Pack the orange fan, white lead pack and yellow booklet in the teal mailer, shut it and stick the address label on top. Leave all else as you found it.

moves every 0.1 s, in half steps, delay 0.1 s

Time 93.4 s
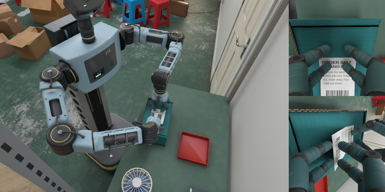C551 R515698370517571569517429568009t519485630i519510629m481509629r481487630e431648320 L521703397503600499597497475021t519519631i519482631m481482631r481518631e543647471

Rr500490501 Lm500497501
Lr500504502
Rt500495500i500506500m500507500r500495500 Lr500504502
R499500498r500498500 L502514506
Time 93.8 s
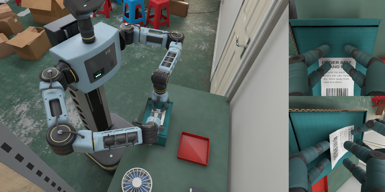C551 R515698370517571569517429569023t519480631i519520631m481519631r481477631e431648320 L522703397503600499597497476022t519519631i519481631m481481631r481518631e543647471

R498498497
R498496494 L502516506r500505502
R498492491e502490499
R499490486
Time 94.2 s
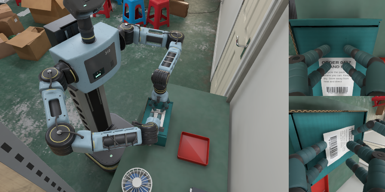C551 R514697369517571569517429569033t519476631i519524631m481525631r481475631e430648320 L522703397503600499597496476022t519519631i519481631m481481631r481518631e543647471

R497486480
R495484476
R495486476 Lm500497501r500506502
hold
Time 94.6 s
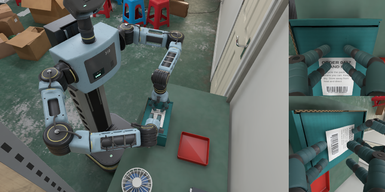C551 R514695366517571569517429569033t519475631i519525631m481525631r481475631e429646319 L522703397503600499597496476022t519519631i519481631m481481631r481518631e543647471

R501496494
hold
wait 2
Lr500507502
hold
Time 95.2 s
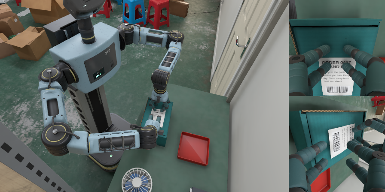C551 R513694364517571569517429569033t519475631i519525631m481525631r481475631e429646319 L522703397503600499597496476022t519519631i519481631m481481631r481518631e543647471

R504500505
hold
Lt500503500
hold
Lr500508502
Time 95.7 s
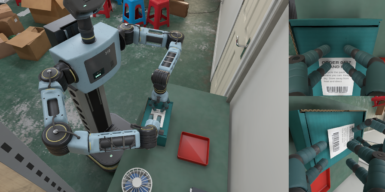C551 R514694364517571569517429569033t519475631i519525631m481525631r481475631e429646319 L521703397503600498597496476022t519519631i519481631m481481631r481518631e543647471

L502516506m500496501
R500500500 Lm500498501r500505502
R493482475 L502504506t500497499i500505498m500505498r500496499
R484460447 L502492506503502500500t500494498i500510497m500510497r500490497
R475432434 L500482500503518500500t500492498i500512496m500513496r500487496
